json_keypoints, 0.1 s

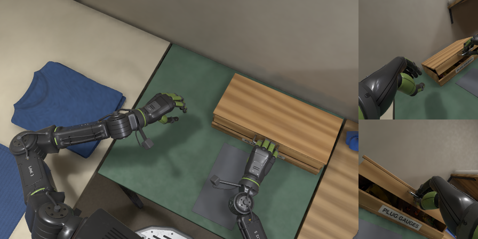R 563 -165 958, 75 1 -66, 66 1 75, 0, tips 15 42 124, 21 51 125, 5 51 123, -12 57 120, -27 54 109. L 517 114 1028, 33 -39 -86, -86 24 -45, 23, tips 15 -28 124, 21 -65 125, 4 -66 125, -12 -67 122, -27 -68 110. Base. Camera 84 -174 2371, 29 19 -94, 45 -89 -4
{"right": {"points": [472.1, -166.2, 1036.5, 556.0, -165.3, 950.1, 569.1, -165.1, 965.2], "thumb": [15.2, 41.8, 124.2], "index": [21.1, 51.4, 124.7], "middle": [4.6, 50.8, 123.5], "ring": [-11.8, 56.8, 120.5], "little": [-27.0, 54.1, 108.9]}, "left": {"points": [477.2, 160.5, 1131.1, 498.9, 118.9, 1018.6, 535.8, 108.4, 1037.8], "thumb": [15.0, -27.7, 123.9], "index": [21.3, -65.4, 125.3], "middle": [4.1, -65.6, 125.2], "ring": [-12.3, -66.5, 121.9], "little": [-27.2, -67.8, 109.5]}, "base": [0.0, 0.0, 0.000]}

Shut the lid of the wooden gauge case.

{"right": {"points": [473.0, -166.6, 1031.3, 557.0, -165.2, 945.0, 570.1, -165.0, 960.0], "thumb": [17.9, 55.9, 119.2], "index": [20.1, 44.8, 122.0], "middle": [4.6, 49.5, 122.8], "ring": [-12.5, 56.6, 120.7], "little": [-26.8, 53.1, 108.6]}, "left": {"points": [477.4, 160.5, 1131.1, 499.0, 118.9, 1018.6, 536.0, 108.4, 1037.8], "thumb": [15.0, -27.8, 123.9], "index": [21.4, -65.4, 125.3], "middle": [4.1, -65.6, 125.3], "ring": [-12.3, -66.6, 122.0], "little": [-27.1, -67.9, 109.5]}}
